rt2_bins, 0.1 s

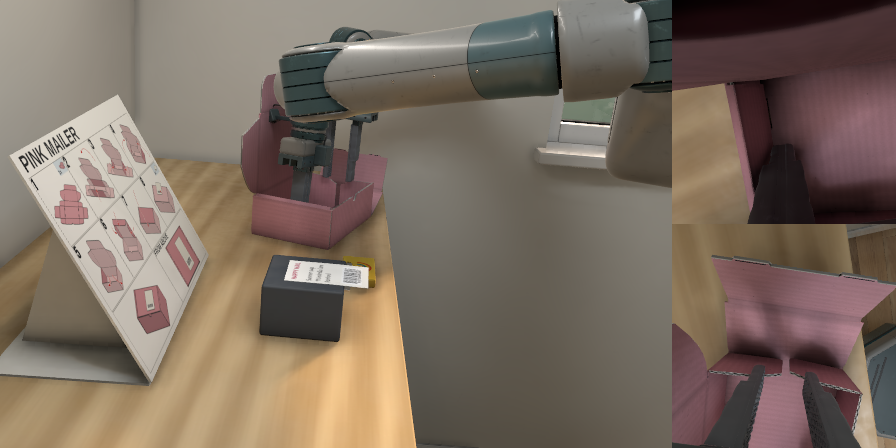R 660 -197 80, 1 1 -100, -100 -7 -1, 39. L 641 17 23, 0 14 -99, 6 -99 -14, 0. Base. Camera 37 1199 475, 39 -87 -31, -90 -43 8

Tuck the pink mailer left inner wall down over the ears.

0 128 128 128 128 128 128 172 128 128 128 128 128 128 255 128 128 128
